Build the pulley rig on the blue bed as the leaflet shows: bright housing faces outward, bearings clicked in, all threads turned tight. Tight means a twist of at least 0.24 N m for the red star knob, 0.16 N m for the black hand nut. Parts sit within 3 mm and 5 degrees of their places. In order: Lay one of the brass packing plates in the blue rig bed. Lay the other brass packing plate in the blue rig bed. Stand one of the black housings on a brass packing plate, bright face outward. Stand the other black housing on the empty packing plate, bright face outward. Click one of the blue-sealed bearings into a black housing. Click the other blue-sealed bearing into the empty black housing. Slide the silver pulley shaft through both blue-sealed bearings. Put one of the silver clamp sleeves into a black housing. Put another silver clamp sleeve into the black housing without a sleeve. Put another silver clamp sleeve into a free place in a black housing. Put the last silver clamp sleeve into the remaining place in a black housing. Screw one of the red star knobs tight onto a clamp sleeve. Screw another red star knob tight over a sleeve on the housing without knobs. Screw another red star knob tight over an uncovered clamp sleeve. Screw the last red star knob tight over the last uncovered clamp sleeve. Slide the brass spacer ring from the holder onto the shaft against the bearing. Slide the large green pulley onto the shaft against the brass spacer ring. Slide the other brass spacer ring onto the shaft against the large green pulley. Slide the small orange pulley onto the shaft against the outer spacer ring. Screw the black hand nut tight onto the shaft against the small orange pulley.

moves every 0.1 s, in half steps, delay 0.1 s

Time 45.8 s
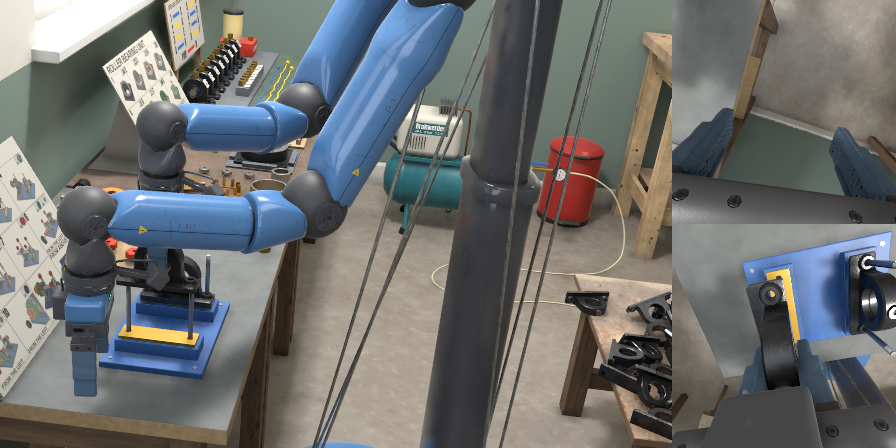C524 R442668568500600500508500600027e494617629 L430679508500600500509500400094e501626544

R503502500
R503504500
R501504502
R501506502
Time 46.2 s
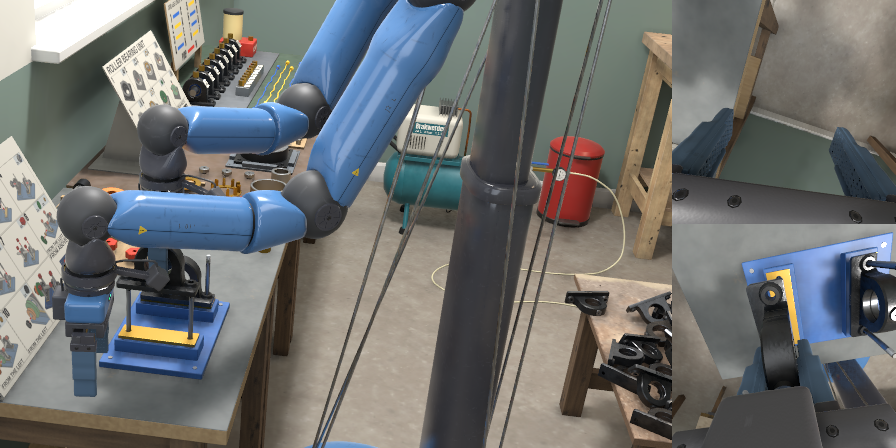C524 R442670568500600501507499600027e494618629 L430679508500600500509500400094e501626544

R501506502
R501494502
hold
hold
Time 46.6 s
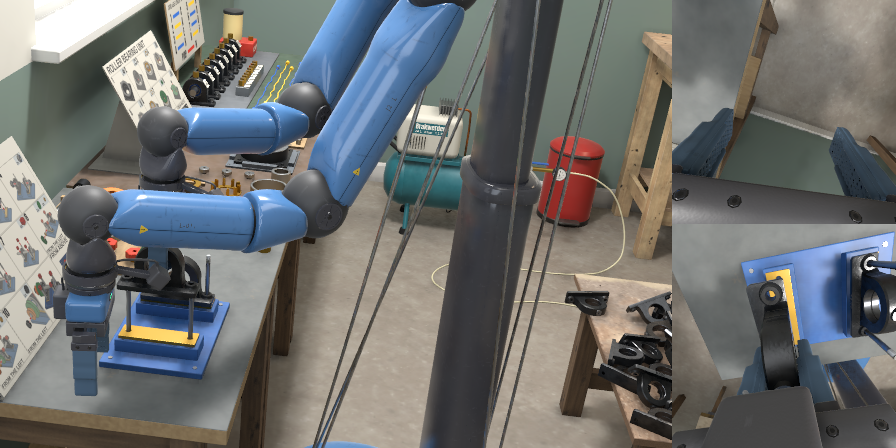C524 R443670568500600501507499600027e494618629 L430679508500600500509500400094e501626544

hold
hold
hold
hold
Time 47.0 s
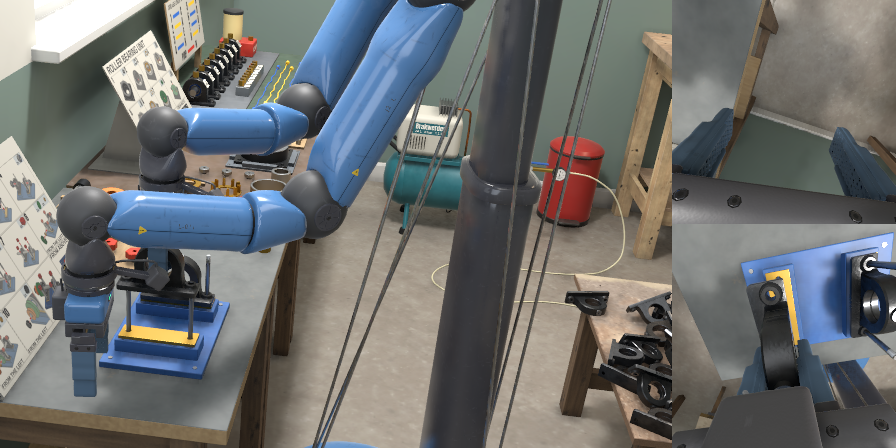C524 R442670568500600501507499600027e494618629 L430679508500600500509500400094e501626544

R502498499
R502500499
R503502500
hold
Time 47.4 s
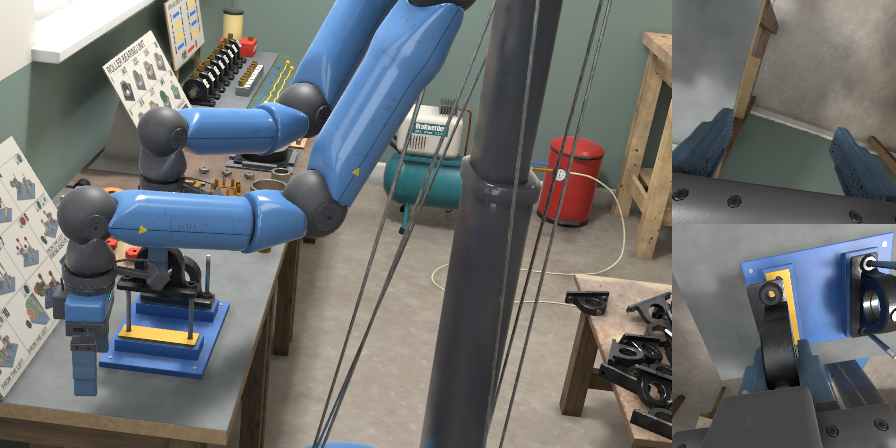C524 R443670568500600501507499600027e494617629 L430679508500600500509500400094e501626544

R500502500
R502502499
hold
R498500501
R500500503
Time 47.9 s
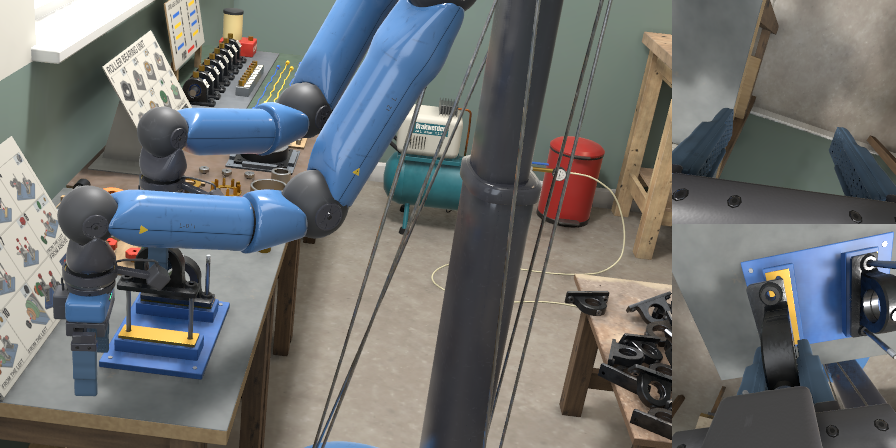C524 R443670568500600501507499600027e494617629 L430679508500600500509500400094e501626544

R501500502
hold
R504500502
R503500500
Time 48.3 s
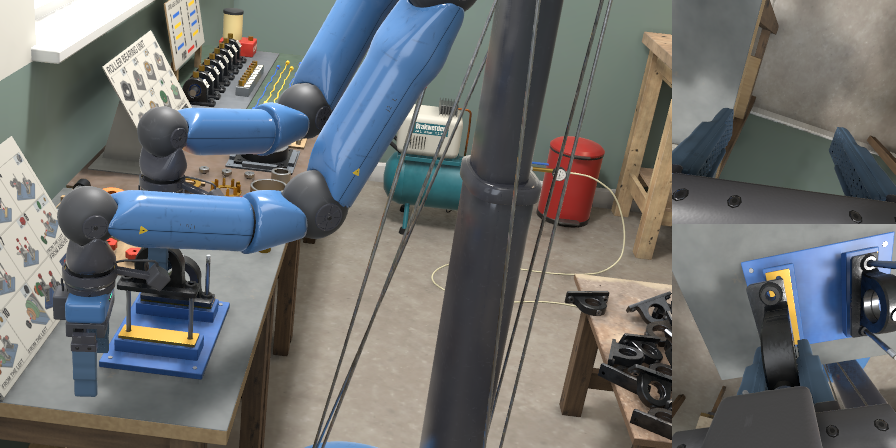C524 R443670568500600501507499600027e494618629 L430679508500600500509500400094e501626544

R503500498
R503498498
R502498496
R498500497
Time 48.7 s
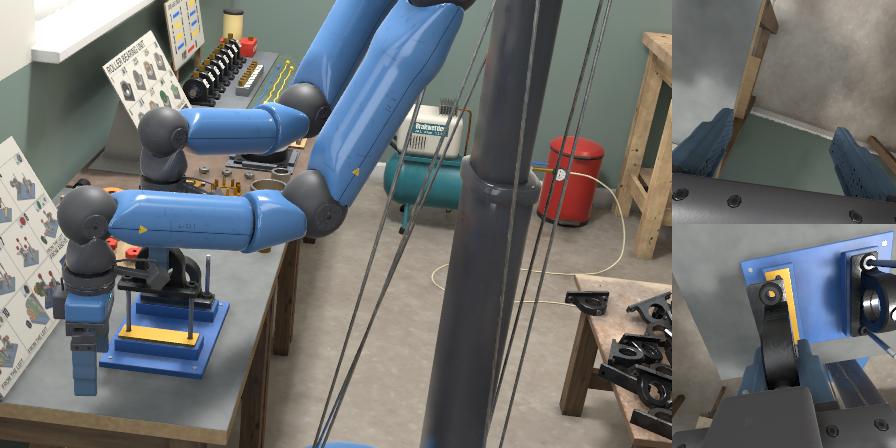C524 R443670568500600501507499600027e494618629 L430679508500600500509500400094e501626544

R496498495
R495498496
R492498499
R492500503
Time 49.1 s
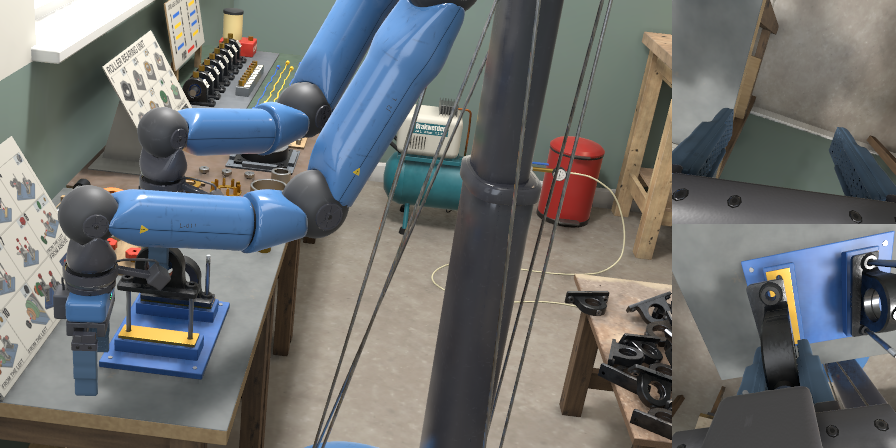C524 R443670568500600501507499600027e494617628 L430679508500600500509500400094e501626544

hold
R499500506
R502498506
R503500508
